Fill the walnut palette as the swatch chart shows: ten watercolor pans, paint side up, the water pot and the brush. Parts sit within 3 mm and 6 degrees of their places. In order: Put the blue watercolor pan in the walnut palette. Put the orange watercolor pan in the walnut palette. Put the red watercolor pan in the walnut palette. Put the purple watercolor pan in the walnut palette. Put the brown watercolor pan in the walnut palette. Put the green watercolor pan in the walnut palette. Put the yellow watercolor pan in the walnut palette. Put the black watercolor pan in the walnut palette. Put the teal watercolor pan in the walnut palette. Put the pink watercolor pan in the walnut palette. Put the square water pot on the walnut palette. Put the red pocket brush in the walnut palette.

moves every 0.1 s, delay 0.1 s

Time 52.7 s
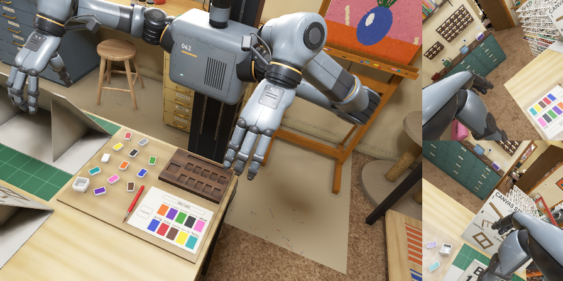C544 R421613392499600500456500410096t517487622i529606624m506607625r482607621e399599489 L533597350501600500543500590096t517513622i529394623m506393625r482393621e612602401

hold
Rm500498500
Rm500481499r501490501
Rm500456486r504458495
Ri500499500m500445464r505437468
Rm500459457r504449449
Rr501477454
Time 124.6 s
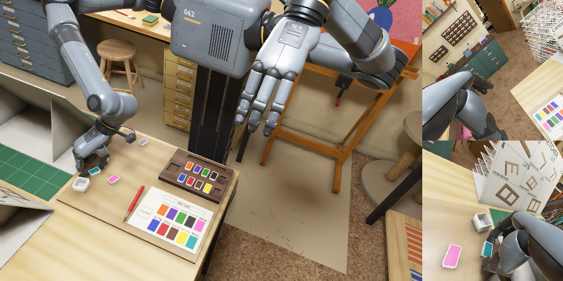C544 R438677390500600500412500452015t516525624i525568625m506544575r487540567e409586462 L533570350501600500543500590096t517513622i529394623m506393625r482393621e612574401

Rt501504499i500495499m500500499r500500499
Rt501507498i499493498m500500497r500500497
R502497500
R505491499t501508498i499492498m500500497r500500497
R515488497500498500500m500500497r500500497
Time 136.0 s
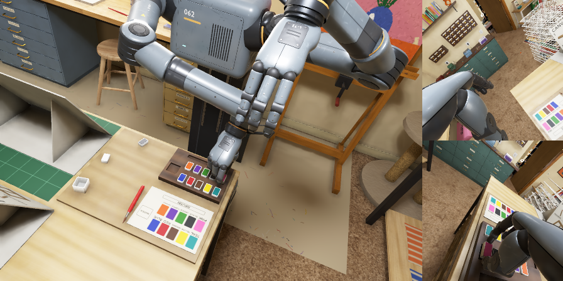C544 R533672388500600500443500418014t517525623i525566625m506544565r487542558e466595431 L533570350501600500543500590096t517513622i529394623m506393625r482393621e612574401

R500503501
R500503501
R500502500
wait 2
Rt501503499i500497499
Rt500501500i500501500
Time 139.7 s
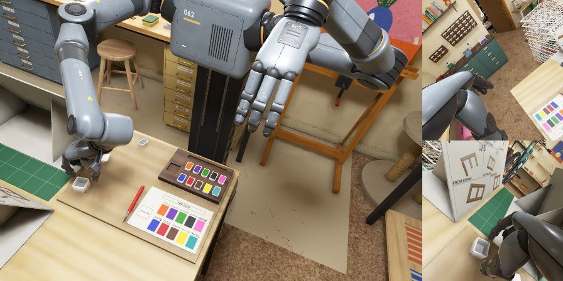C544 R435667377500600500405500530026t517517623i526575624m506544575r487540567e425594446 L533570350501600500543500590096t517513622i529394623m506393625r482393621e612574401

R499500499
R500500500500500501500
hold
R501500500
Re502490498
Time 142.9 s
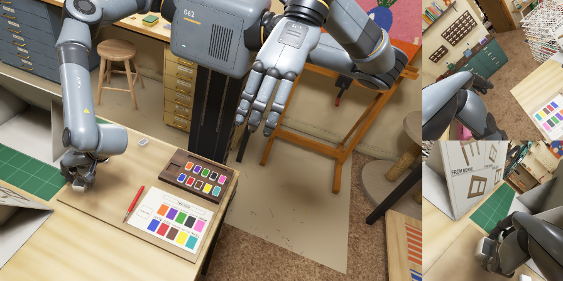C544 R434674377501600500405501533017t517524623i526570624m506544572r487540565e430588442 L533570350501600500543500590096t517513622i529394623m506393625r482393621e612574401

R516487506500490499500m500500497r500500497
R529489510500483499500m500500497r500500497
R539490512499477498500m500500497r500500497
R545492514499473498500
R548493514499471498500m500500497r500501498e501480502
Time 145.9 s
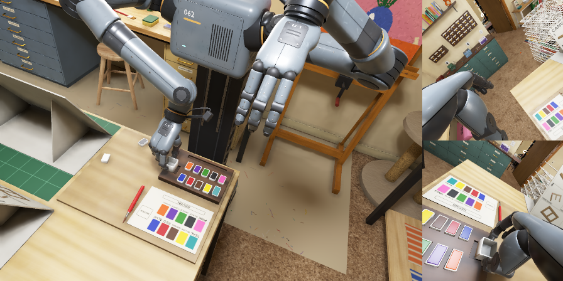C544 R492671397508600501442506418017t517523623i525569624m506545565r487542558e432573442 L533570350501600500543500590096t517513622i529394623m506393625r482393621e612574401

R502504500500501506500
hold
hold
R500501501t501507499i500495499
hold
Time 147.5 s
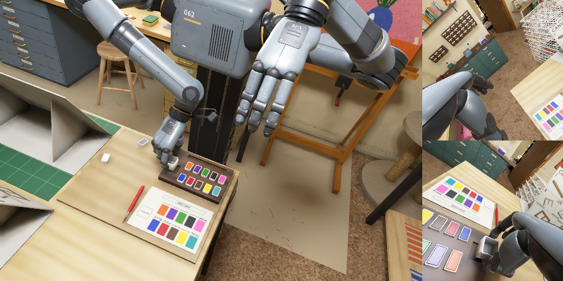C544 R493669397501600501442501419016t516524623i526569625m506545565r487542558e437572440 L533570350501600500543500590096t517513622i529394623m506393625r482393621e612574401

R504503500500499491500
R503503500500499492500
R502504500500500495500
R501505500
R498503499
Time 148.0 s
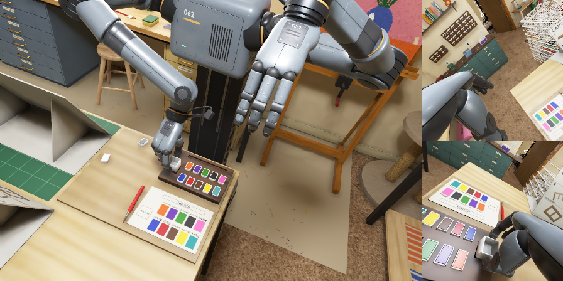C544 R495671397513599501443508418016t516524623i526569625m506545565r487542558e432574442 L533570350501600500543500590096t517513622i529394623m506393625r482393621e612574401

R496502499499500501500
R498502499499500504500
R501503500499500507500
R502504500499500508500
R502503500499500506500
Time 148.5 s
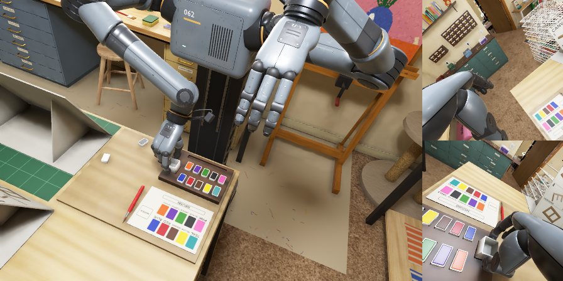C544 R494672397508600499443504418017t516524624i525569625m506545565r487542558e435574440 L533570350501600500543500590096t517513622i529394623m506393625r482393621e612574401

hold
hold
hold
hold
Rt501505499i500495499
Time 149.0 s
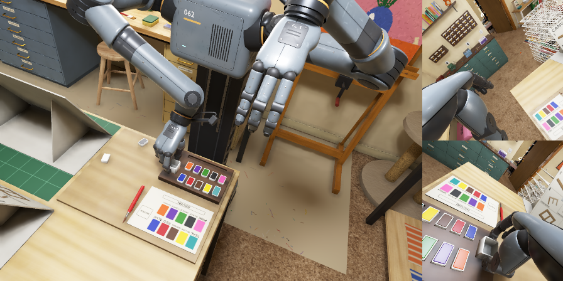C544 R495673397503600498443500418017t516523624i525569625m506545565r487542558e438575439 L533570350501600500543500590096t517513622i529394623m506393625r482393621e612574401

Rt500502500i500498500
Rt500499500i500501500
Rt500499500i500502500
Rt500498500i500502500
Rt500498500i500503500
Rt500494500i500506500m500500502r500500501
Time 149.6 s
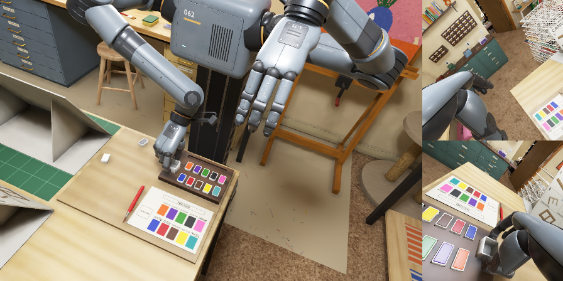C544 R495673397503600498443500418020t516521624i526570625m506545565r487542558e438575439 L533570350501600500543500590096t517513622i529394623m506393625r482393621e612574401

Rt501494500i501507500m500499505r500499505
Ri501506500m500500506r500498506
Rt501499500i501505500m500500506r500499505
R500499500t500501500m500500505r500500504
R500492500i500502500
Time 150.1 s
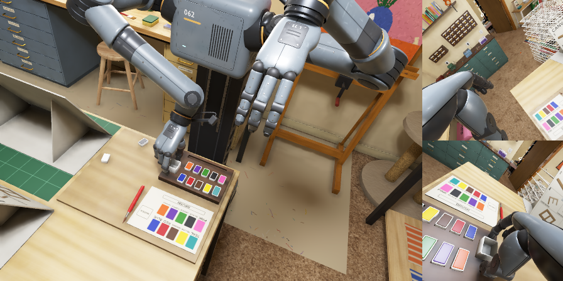C544 R495673397503600498443500418029t517516624i526577625m506544572r487540564e438575439 L533570350501600500543500590096t517513622i529394623m506393625r482393621e612574401

R501481499i500499500m500500502r500500502
R506469496i500497500
R513462492
R527468483501500501500
R539481474501499502500
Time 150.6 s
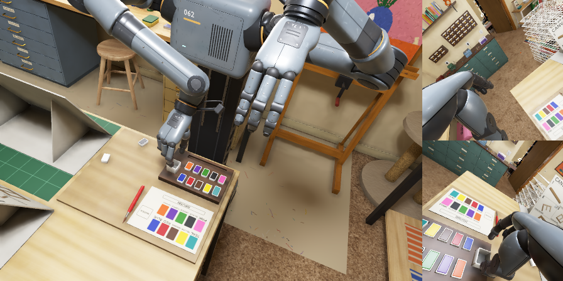C544 R499659394503600498443500418027t517517624i526576625m506544575r487540567e437568440 L533570350501600500543500590096t517513622i529394623m506393625r482393621e612574401

R546498470501499502500
R546511470
R541520474501500501500
R535522478
R525521484
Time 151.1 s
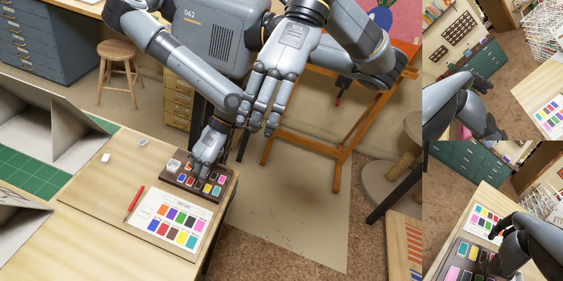C544 R522662380500600501443501418027t517517624i526576625m506544575r487540567e460574432 L533570350501600500543500590096t517513622i529394623m506393625r482393621e612574401

R515517490499500500500
R506510495
hold
hold
hold
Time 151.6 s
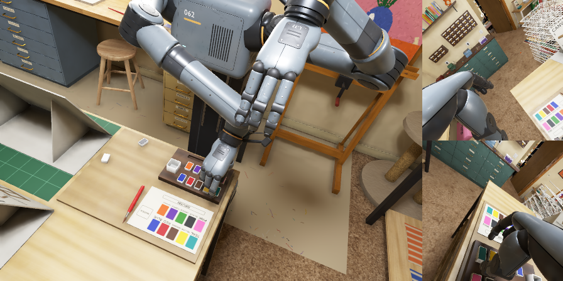C544 R528668376499600500443500418027t517517624i526576625m506544575r487540567e470581431 L533570350501600500543500590096t517513622i529394623m506393625r482393621e612574401

R498505500
R497510499
R498511499
R499509499
R500506499
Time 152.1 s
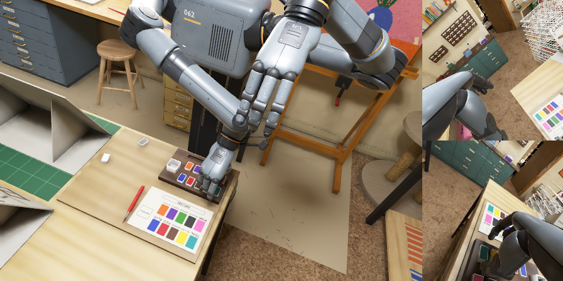C544 R527671376499600500443500418027t517517624i526576625m506544575r487540567e470583431 L533570350501600500543500590096t517513622i529394623m506393625r482393621e612574401

R499503499
R499501498
R498500498
R498500498
R498500498
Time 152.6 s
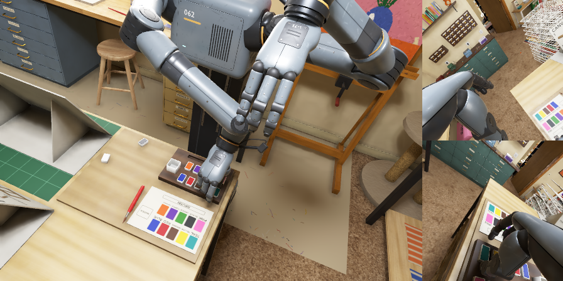C544 R527673375499600500443500418027t517516624i526576625m506544575r487540567e470584431 L533570350501600500543500590096t517513622i529394623m506393625r482393621e612574401

R499500498
Rt500502500
R501499502
R501499504
R501499503t501503499
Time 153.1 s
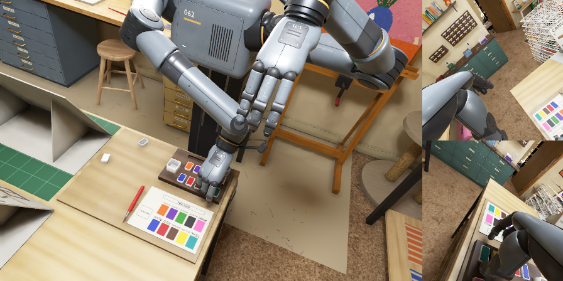C544 R527672375499600500443500418027t517516624i526576625m506544575r487540567e470584431 L533570350501600500543500590096t517513622i529394623m506393625r482393621e612574401

Rt500501500
hold
Rt500499500
R500498500
R500492500
R500487500
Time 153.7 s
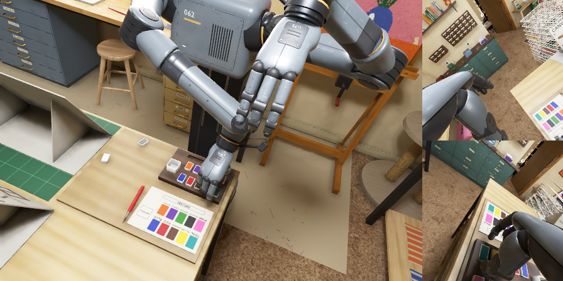C544 R527672375499600500443500418026t517517623i526576625m506544575r487540567e470584431 L533570350501600500543500590096t517513622i529394623m506393625r482393621e612574401

R500490501
hold
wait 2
Rt500499500i500501500
Rt500493501i501508502
Rt500482501i502519501
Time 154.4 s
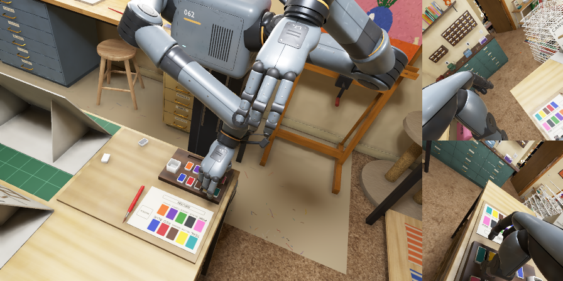C544 R527668375499600500443500418027t517517623i526577625m506544575r487540567e469582431 L533570350501600500543500590096t517513622i529394623m506393625r482393621e612574401

Rt500475500i502522500
Rt500477497i502520497
hold
hold
hold
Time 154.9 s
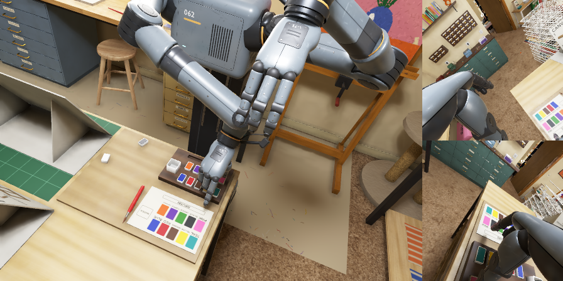C544 R527668375499600500443500418068t517488622i529602625m506544575r487540567e469582431 L533570350501600500543500590096t517513622i529394623m506393625r482393621e612574401

Rt500499500
hold
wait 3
R494495499500504499500t500505502i500496500
R487492499500509499500t500511502i499491500
R477493498500517500500i499490500
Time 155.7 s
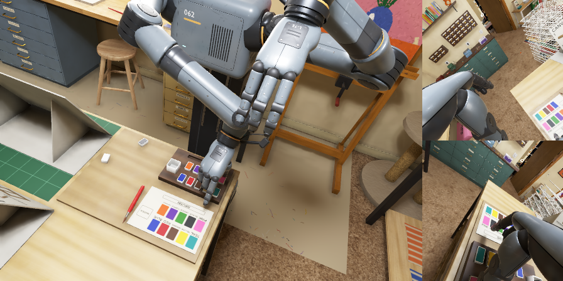C544 R526668375500600500441500419068t517488622i528600625m506544575r487540567e469581431 L533570350501600500543500590096t517513622i529394623m506393625r482393621e612574401

R469497497500525500500t500512501
R464500496500529500500t500508500i499493492
R461502496501531500500i499490488
R460502496501531501500t500502496i499489485
R461503496500531501500t500507490i499490490
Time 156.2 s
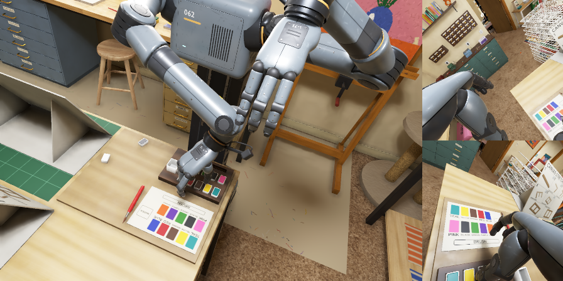C544 R509666373501600500412501453044t517503624i527583619m506544575r487540567e465583431 L533570350501600500543500590096t517513622i529394623m506393625r482393621e612574401

R461504496500532500500t500511484i499490495
R461506496501532500500t500510487i499491499
R461506496501531500500t500509493i499495500
R461507496500531500500t500510498i499495500
R463508495500529501500t500511499
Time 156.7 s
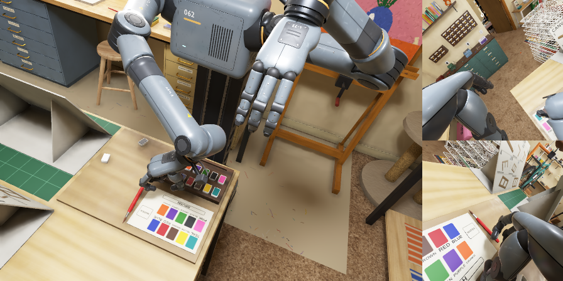C544 R488669370501600500401501511023t517517608i526569609m506544575r487540567e462589431 L533570350501600500543500590096t517513622i529394623m506393625r482393621e612574401

R467509495500527501500t500500499i500498499
R475510497500521500500t500497500i500499500
R483510499500514500500t500501500i500499500
R491505500500507500500t500503500
R497501500t500505500
